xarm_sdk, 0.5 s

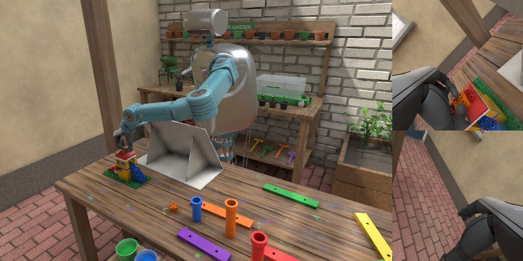R 96 -581 215, 0 0 -100, 97 -26 0, 96, tips 15 -12 123, 21 106 124, 4 106 125. L 531 266 136, 3 4 -100, -70 72 1, 8, tips 18 -30 106, 19 -62 107, 6 -45 63. Base. Camera 422 1293 654, -19 -90 -40, -98 21 -2
right.set_servo_cartesian([95.6, -581.0, 215.4, -179.8, 0.0, 75.0])
right.set_gripper_position(850)
right.move_thumb(15.0, -12.0, 123.1)
right.move_index(21.2, 105.6, 124.2)
right.move_middle(4.0, 106.3, 125.3)
left.set_servo_cartesian([530.8, 266.5, 136.3, 179.5, 2.6, -135.8])
left.set_gripper_position(73)
left.move_thumb(17.9, -30.3, 106.4)
left.move_index(18.9, -62.1, 107.0)
left.move_middle(6.3, -44.9, 63.1)
base.move(0.0, 0.0, 0.0)

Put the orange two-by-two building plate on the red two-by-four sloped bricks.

right.set_servo_cartesian([96.6, -580.8, 215.5, -179.7, 0.1, 75.0])
left.set_servo_cartesian([529.1, 267.1, 135.6, 178.8, 2.4, -136.0])
left.set_gripper_position(50)
left.move_thumb(17.9, -30.8, 106.3)
left.move_index(18.7, -61.5, 106.7)
left.move_middle(6.2, -44.6, 63.3)
